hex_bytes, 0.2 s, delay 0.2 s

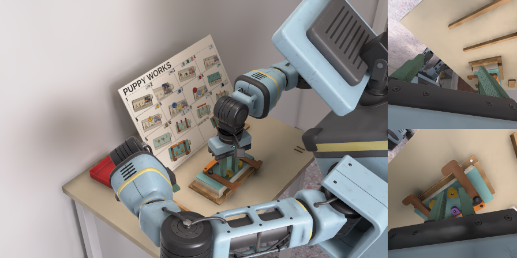R 90 999 1053, 1 100 0, -89 1 -45, 27. L -52 955 879, 50 86 6, -14 1 99, 110. Base. Camera 1068, -1 63 78, 100 1 0

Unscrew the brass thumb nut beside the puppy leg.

8008018008137F8D08C247FE8027FA800800800000800800800
